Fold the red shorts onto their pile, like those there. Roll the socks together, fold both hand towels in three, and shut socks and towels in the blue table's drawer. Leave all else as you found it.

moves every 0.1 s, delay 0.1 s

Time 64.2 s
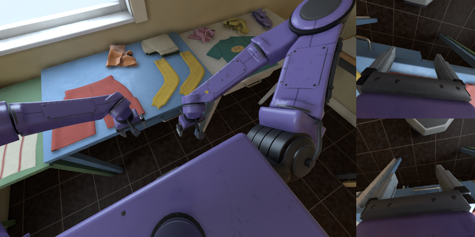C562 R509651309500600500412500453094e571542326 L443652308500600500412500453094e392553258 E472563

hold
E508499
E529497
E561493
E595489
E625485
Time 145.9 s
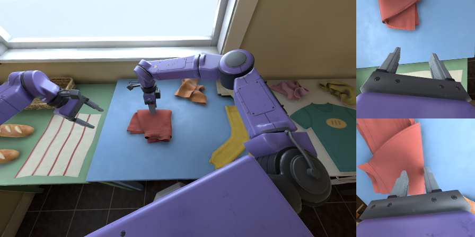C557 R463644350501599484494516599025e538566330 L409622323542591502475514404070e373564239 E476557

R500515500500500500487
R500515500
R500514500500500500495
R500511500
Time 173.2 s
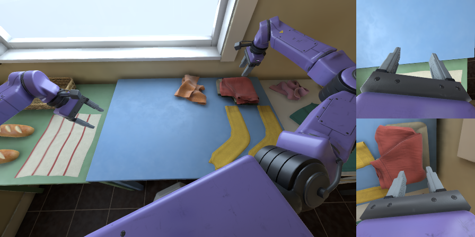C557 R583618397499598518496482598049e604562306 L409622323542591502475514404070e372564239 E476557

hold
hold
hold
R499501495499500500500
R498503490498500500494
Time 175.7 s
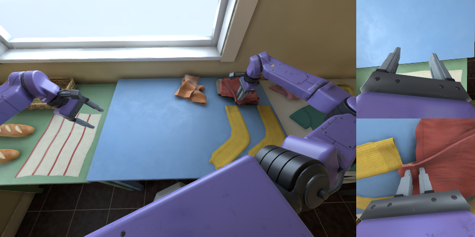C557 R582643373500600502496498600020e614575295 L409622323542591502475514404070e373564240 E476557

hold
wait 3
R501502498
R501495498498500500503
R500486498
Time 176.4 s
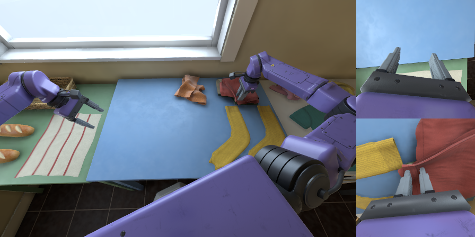C557 R582643372500600502496498600023e614575295 L409622323542591502475514404070e373564239 E476557

R499477498499500500504
R497476497
R493479495499500500507
R485488490498500500500
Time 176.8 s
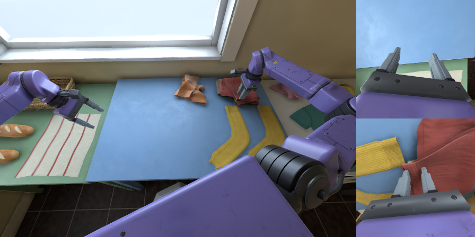C557 R581637371500600500496500600036e614576294 L409622323542591502475514404070e372564239 E476557

R477494486497500500508
R471498481496500500500
R469500479
R473503480497500500500
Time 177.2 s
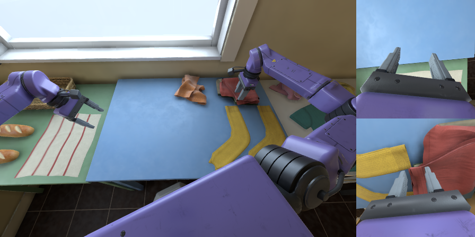C557 R574635367500600497496503600044e614575294 L409622323542591502475514404070e372564239 E476557

R480508484
R487516489
R492524492499500500503
R495526495
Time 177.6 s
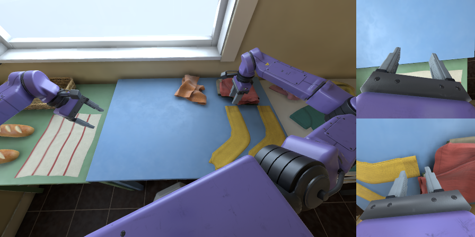C557 R568638362501600496496504600044e613575295 L409622323542591502475514404070e373564239 E476557

R498523496
R499514498
R500507499
hold
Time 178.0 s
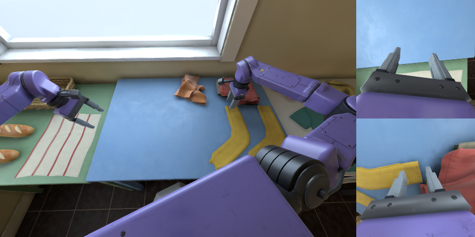C557 R567644361501600495496505600047e613575295 L409622323542591502475514404070e373564239 E476557

hold
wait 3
R501502500
R503503499
R505507498
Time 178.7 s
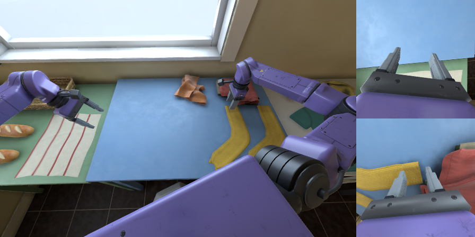C557 R567645361501600495496505600047e613575295 L409622323542591502475514404070e372564239 E476557

R506509497500499500500
R507512497499499500500
R506513497
R505513498499499500500
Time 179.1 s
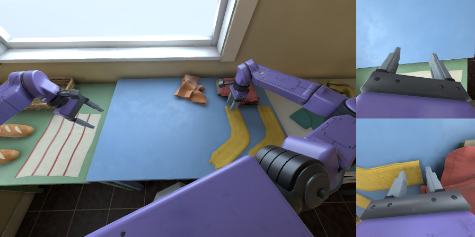C557 R569648360501600495495505600047e614576294 L409622323542591502475514404070e372564239 E476557

R503513499
R502511499
R501509499
R500505499
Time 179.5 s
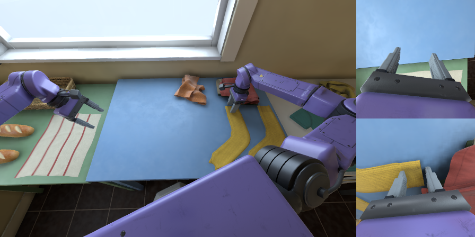C557 R570652359501600494494506600047e614576294 L409622323542591502475514404070e372564239 E476557

hold
hold
hold
R500503498499500500493
R500503497499500500488
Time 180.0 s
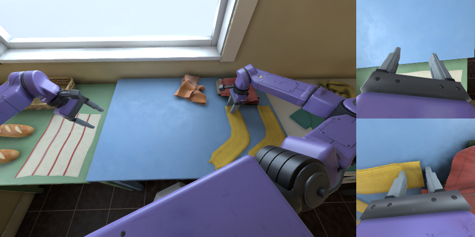C557 R570652360501600495494505600046e614576294 L409622323542591502475514404070e373564239 E476557

R500503496
R500502495498500500492
R500502494
R501502494498500500495
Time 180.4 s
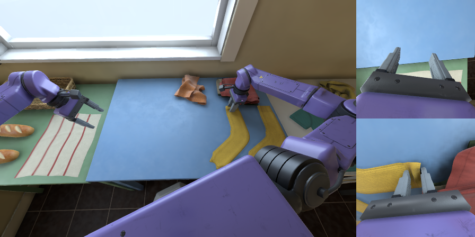C557 R570652359500600494495506600027e614577294 L409622323542591502475514404070e373564239 E476557

R501502494
R501502494498500500494
R501502494
R501502495499500500494
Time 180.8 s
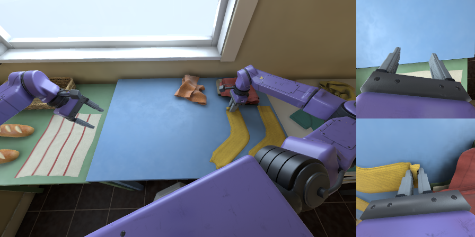C557 R570652357500600493495507600016e614577293 L409622323542591502475514404070e373564239 E476557

R500502495499500500500
R500502495499500500497
R500502495
R501502495499500500500
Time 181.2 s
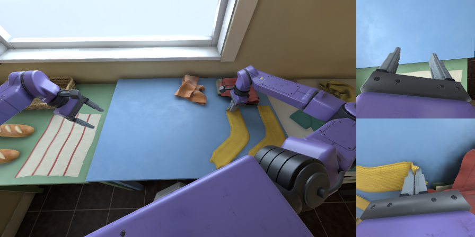C557 R570652356500600492494508599006e615578292 L409622323542591502475514404070e373564239 E476557

R501502495
R501502495498500500500
hold
hold
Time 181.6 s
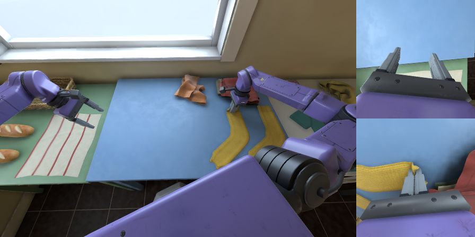C557 R570652355500600491494509599006e615579291 L409622323542591502475514404070e373564239 E476557

hold
R500496496501500500500
R500489493
R498478489503500500495e507510483
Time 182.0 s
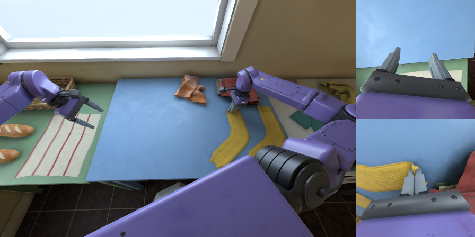C557 R570652354500600490494510599005e616580290 L409622323542591502475514404070e373564239 E476557

R497469486503500500500e507510481
R495462482504500500500e507512478
R493457480504500500500
R491455479504500500500
